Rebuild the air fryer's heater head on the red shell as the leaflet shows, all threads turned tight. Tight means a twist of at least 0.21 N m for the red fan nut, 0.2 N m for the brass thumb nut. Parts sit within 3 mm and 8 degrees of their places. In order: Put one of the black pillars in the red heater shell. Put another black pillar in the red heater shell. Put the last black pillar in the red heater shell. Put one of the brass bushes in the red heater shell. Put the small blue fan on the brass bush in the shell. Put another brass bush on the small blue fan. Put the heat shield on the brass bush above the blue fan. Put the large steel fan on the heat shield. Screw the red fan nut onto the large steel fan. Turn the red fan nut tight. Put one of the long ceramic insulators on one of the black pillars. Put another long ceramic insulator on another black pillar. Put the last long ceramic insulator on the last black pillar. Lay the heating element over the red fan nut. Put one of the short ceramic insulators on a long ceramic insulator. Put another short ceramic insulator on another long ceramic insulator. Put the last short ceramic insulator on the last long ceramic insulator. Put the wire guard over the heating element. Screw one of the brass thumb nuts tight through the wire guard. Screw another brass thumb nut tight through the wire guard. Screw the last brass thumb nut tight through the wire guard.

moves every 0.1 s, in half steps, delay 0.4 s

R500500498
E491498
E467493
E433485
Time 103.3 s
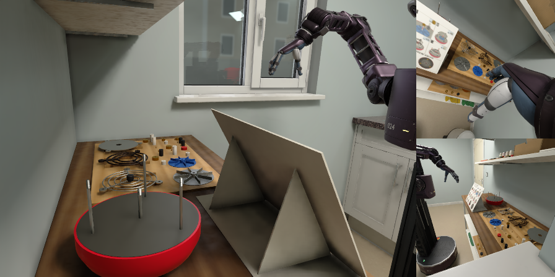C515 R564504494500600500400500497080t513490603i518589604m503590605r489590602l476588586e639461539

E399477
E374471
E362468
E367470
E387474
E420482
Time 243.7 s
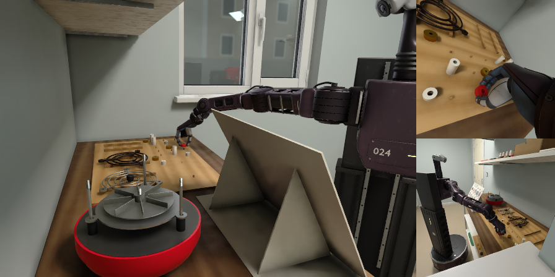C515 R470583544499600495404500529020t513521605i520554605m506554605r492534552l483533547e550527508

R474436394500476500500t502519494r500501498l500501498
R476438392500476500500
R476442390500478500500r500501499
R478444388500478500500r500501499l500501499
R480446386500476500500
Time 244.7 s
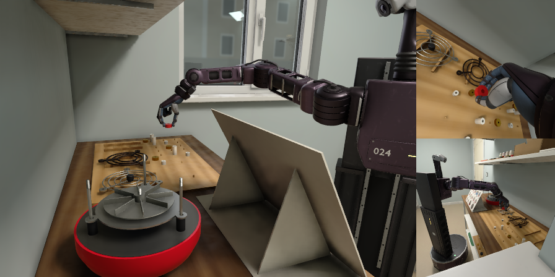C515 R458552498500600496401500489020t513521604i520554606m505553605r492535548l482535543e548504503

R494464378500476500500
R496470380500478500500
R498474380498478500500
R502478376498478500500e459494461
R504482374500478500500
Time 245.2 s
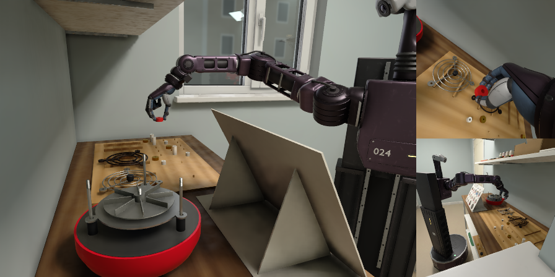C515 R455542470501600496405500470020t513521604i520554606m505554605r491536547l482535543e540499497

R508486374500478500500
R508490376498478500500
R510496376498480500500
R512500376498480500500
R514504376498480500500e451526443
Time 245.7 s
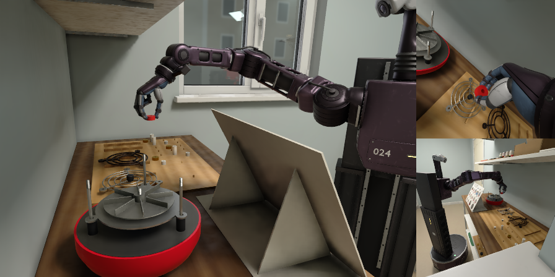C515 R455536441502600497412500453020t513521604i520554606m505554605r491536547l482535543e531498487

R514508382498480500500e455522439
R516512386498482500500e463508437
R516516392498484500500e473490434
R518518390498482502500
R518524388498478502500
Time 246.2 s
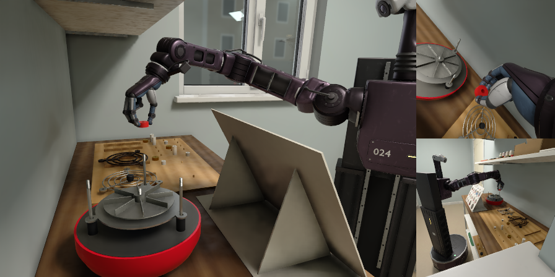C515 R458536408503600497422501437020t513521604i520554606m505554605r491536547l482535543e519502474

R519528398498476500500
R515528422498480500500
R509520452498484500500
R506508480
hold
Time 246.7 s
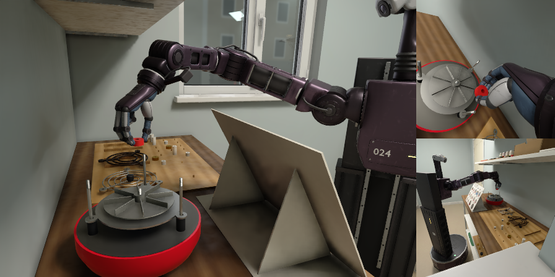C515 R461541385504600497432501427020t513521604i520554606m505554605r491536547l482535543e514498456

R504496500498500502500
hold
hold
hold
hold
